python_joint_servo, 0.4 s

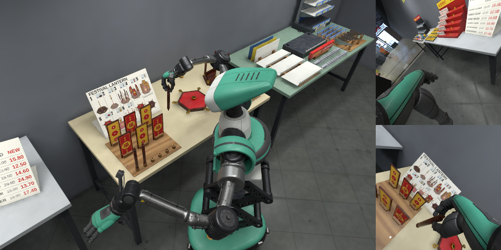R joints 117 78 -77 135 77 -105 79, 405 -283 326, 0 1 -100, 87 -49 -1, 10, tips 15 34 124, 24 60 125, 7 58 126, -10 42 60, -22 40 54. L joints 95 87 -61 91 72 -82 28, 494 553 330, 1 0 -100, -89 -45 -1, 96, tips 15 12 123, 21 -106 124, 4 -106 125, -13 -107 122, -28 -104 102. Torso joints 221. Base. Camera 176 1015 1323, 6 -72 -69, -99 -11 3
right.servo_j([2.043, 1.369, -1.342, 2.349, 1.349, -1.829, 1.372])
right.gripper.move(0.010)
right.move_thumb(0.015, 0.034, 0.124)
right.move_index(0.024, 0.060, 0.125)
right.move_middle(0.007, 0.058, 0.126)
right.move_ring(-0.010, 0.042, 0.060)
right.move_little(-0.022, 0.040, 0.054)
left.servo_j([1.665, 1.523, -1.065, 1.593, 1.263, -1.437, 0.484])
left.gripper.move(0.096)
left.move_thumb(0.015, 0.012, 0.123)
left.move_index(0.021, -0.106, 0.124)
left.move_middle(0.004, -0.106, 0.125)
left.move_ring(-0.013, -0.107, 0.122)
left.move_little(-0.028, -0.104, 0.102)
torso.move(0.221)
base.move(0.000, 0.000, 0.000)

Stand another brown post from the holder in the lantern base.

right.servo_j([2.020, 1.665, -1.288, 2.336, 1.327, -1.798, 1.158])
right.gripper.move(0.000)
right.move_thumb(0.016, 0.039, 0.123)
right.move_index(0.024, 0.057, 0.124)
right.move_middle(0.007, 0.056, 0.125)
right.move_ring(-0.010, 0.041, 0.061)
left.servo_j([1.664, 1.523, -1.065, 1.594, 1.262, -1.437, 0.484])
